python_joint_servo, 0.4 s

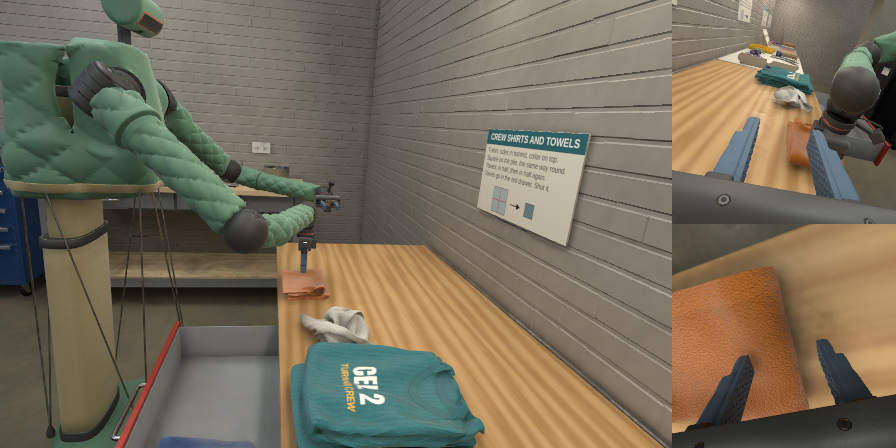R joints 50 24 -80 96 50 -95 74, 665 3 836, -1 -16 -99, 5 99 -16, 60. L joints 35 47 -47 85 144 -62 -94, 790 226 1029, 3 -100 -7, -100 -3 0, 45. Torso joints 872. Base. Camera 542 -1461 1387, 16 96 -24, 99 -14 7
right.servo_j([0.872, 0.413, -1.397, 1.683, 0.879, -1.665, 1.285])
right.gripper.move(0.060)
left.servo_j([0.612, 0.817, -0.816, 1.483, 2.521, -1.087, -1.644])
left.gripper.move(0.045)
torso.move(0.872)
base.move(0.000, 0.000, 0.000)

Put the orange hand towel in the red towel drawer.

right.servo_j([0.858, 0.407, -1.403, 1.658, 0.864, -1.643, 1.275])
left.servo_j([0.612, 0.817, -0.816, 1.482, 2.522, -1.088, -1.644])
